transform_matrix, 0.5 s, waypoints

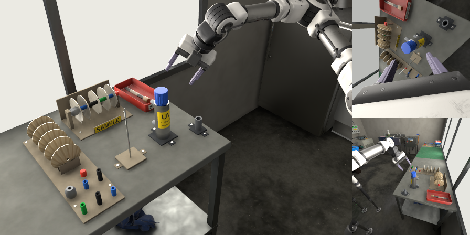R 766 117 1061, 50 11 -86, -78 -37 -50, 78. Base. Camera 258 874 1572, 46 -66 -60, -82 -57 -1
matrix: 0.379 -0.781 0.496 0.766 -0.921 -0.373 0.115 0.117 0.096 -0.500 -0.860 1.061; gripper: 0.078
base: 0.000 0.000 0.000

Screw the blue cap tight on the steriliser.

matrix: 0.481 -0.616 0.624 0.743 -0.845 -0.516 0.141 0.113 0.235 -0.595 -0.768 1.073; gripper: 0.081
